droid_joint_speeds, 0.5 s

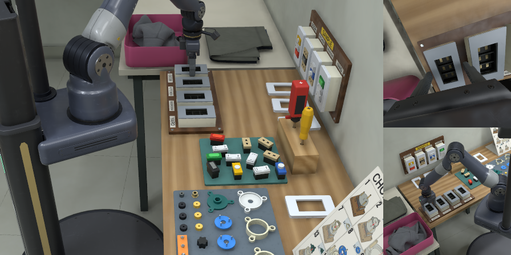R joints -25 51 83 0 46 49, 497 210 58, 0 0 -100, -40 -92 0, 79. Torso joints 532. Base. Camera -271 -1237 943, 38 72 -58, 89 -46 2

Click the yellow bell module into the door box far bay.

[0.18, -0.20, 0.25, 0.00, -0.06, -0.18, 0.54, 0.000, 0.000, 0.000, 0.000]
